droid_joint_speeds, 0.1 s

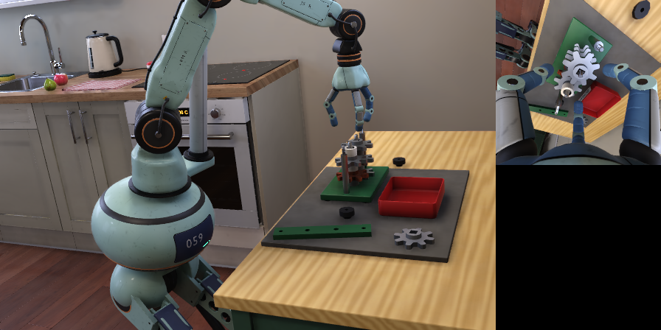R joints -46 16 96 -9 61 36, 333 340 184, 0 0 -100, 97 23 0, 83, tips 0 -50 147, 43 25 146, -43 25 147. Torso joints 161. Base. Camera 1054 -973 587, -61 73 -31, 79 60 -12

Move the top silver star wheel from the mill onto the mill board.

[0.04, 0.14, 0.15, -0.02, -0.29, 0.01, 0.41, 0.000, 0.000, 0.000, 0.000, 0.000, 0.000, 0.000, 0.000, 0.000, 0.000, 0.000, 0.000, 0.00]
